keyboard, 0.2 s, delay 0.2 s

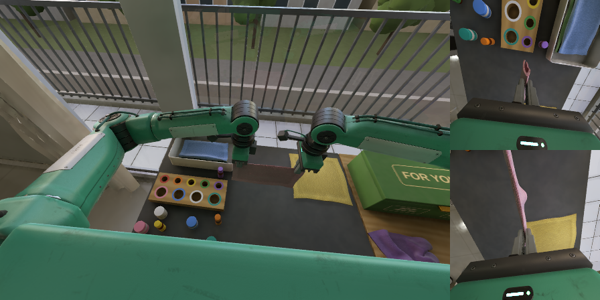R 253 497 300, 0 100 1, 15 -1 99, 4. L 52 497 326, 0 100 -1, 16 1 99, 4. Base. Head 5 52. Camera 722, 0 79 61, 100 0 0

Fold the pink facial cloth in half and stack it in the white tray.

R> a14 r1 w27 i1 x2 L> a14 w25 i1 x2
